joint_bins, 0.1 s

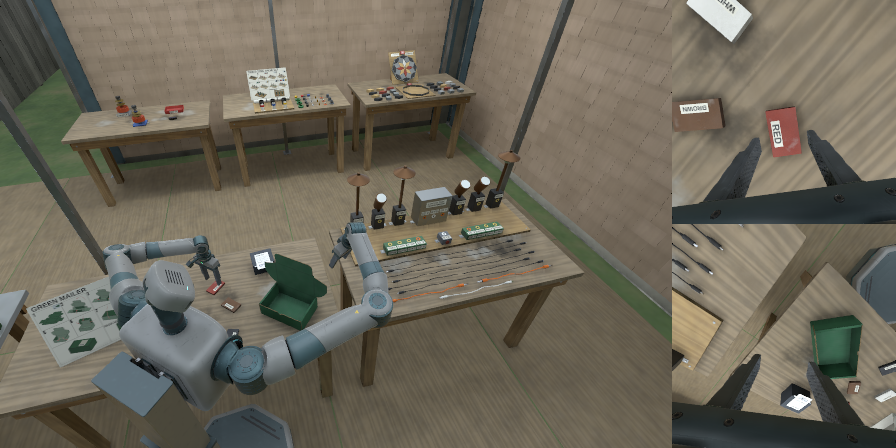R joints 94 40 -85 82 103 -78 -30, 723 -201 327, 12 36 -92, -95 31 0, 72. L joints 62 67 -80 105 75 -77 39, 526 442 65, 0 0 -100, 0 100 0, 72. Torso joints 781. Base. Camera -248 -691 1474, 68 35 -65, 45 -89 -1

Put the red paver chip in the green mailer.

128 128 128 128 128 128 128 143 126 126 125 124 126 133 127 143 128 128 128 128
